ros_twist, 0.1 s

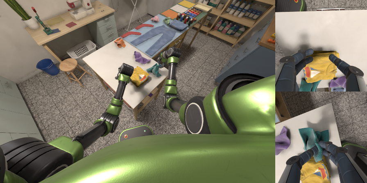R 639 -382 970, 10 -3 -99, -94 -33 -9, 0, tips 0 -13 144, 12 2 147, -12 5 146. L 580 -38 956, 10 -9 -99, 91 41 5, 41, tips 0 29 145, 12 -28 146, -12 -28 147. Base. Head -14 63. Camera 96 -17 1641, 44 -11 -89, -25 -97 0

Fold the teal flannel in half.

right_twist: {linear: {x: 0.031, y: -0.005, z: 0.103}, angular: {x: -0.04, y: -0.17, z: 0.00}}
right_gripper: {position: 0.000}
right_thumb: {thumb_x: 0.000, thumb_y: 0.000, thumb_z: 0.000}
right_index: {index_x: 0.000, index_y: 0.000, index_z: 0.000}
right_middle: {middle_x: 0.000, middle_y: 0.000, middle_z: 0.000}
left_twist: {linear: {x: 0.000, y: 0.000, z: 0.000}, angular: {x: 0.00, y: 0.00, z: 0.00}}
left_gripper: {position: 0.040}
left_thumb: {thumb_x: 0.000, thumb_y: 0.000, thumb_z: 0.000}
left_index: {index_x: 0.000, index_y: 0.000, index_z: 0.000}
left_middle: {middle_x: 0.000, middle_y: 0.000, middle_z: 0.000}
cmd_vel: {linear: {x: 0.000, y: 0.000}, angular: {z: 0.00}}
head: {pan: 0.00, tilt: 0.00}
